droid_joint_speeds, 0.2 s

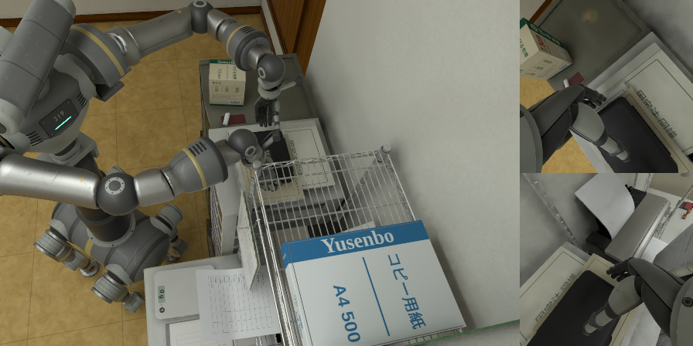R joints 87 -18 -88 50 -109 68 -59, 561 294 1202, -10 67 -73, 73 -45 -51, 81, tips 13 -10 103, 18 89 104, 3 90 105, -11 90 102, -24 88 86. L joints 62 80 -56 101 89 -90 158, 479 420 1207, 53 -46 -72, 54 -47 70, 81, tips 13 10 103, 18 -89 104, 3 -89 105, -11 -90 102, -24 -88 86. Torso joints 408. Camera 761 -248 2171, -20 45 -87, 83 55 10

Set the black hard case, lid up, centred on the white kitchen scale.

[-0.12, -0.05, -0.09, -0.05, -0.06, -0.11, 0.03, 0.00, 0.000, 0.000, 0.000, 0.000, 0.000, 0.000, 0.000, 0.000, 0.000, 0.000, 0.000, 0.000, 0.000, 0.000, 0.000, -0.12, -0.05, -0.06, -0.02, -0.08, 0.16, 0.01, 0.00, 0.000, 0.000, 0.000, 0.000, 0.000, 0.000, 0.000, 0.000, 0.000, 0.000, 0.000, 0.000, 0.000, 0.000, 0.000, 0.000]
